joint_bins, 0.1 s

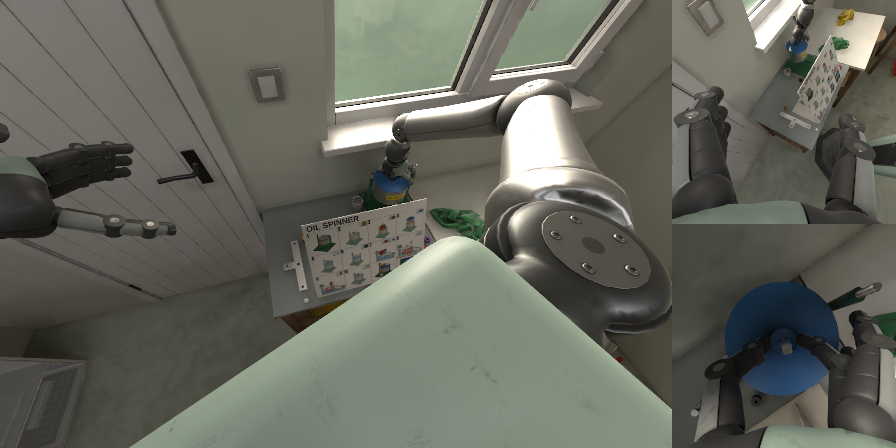R joints 87 64 -121 80 -49 -22 -117, 553 -603 178, 25 -39 -89, -74 -66 8, 24, tips 0 -22 144, 23 78 145, 0 20 146, -23 78 145. L joints 72 61 -38 130 -67 19 173, 457 86 586, 23 -78 -59, -97 -15 -18, 126, tips 0 76 145, 23 -74 147, 0 -74 147, -23 -74 147. Torso joints 844. Base. Camera 113 -39 838, 46 -30 -84, -54 -84 0

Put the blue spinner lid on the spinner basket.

128 128 128 129 128 127 129 19 128 128 128 128 128 128 128 128 128 128 128 128 128 128 128 128 128 128 128 255 128 128 128 128 128 128 128 128 128 128 128 128 128 128 128 128
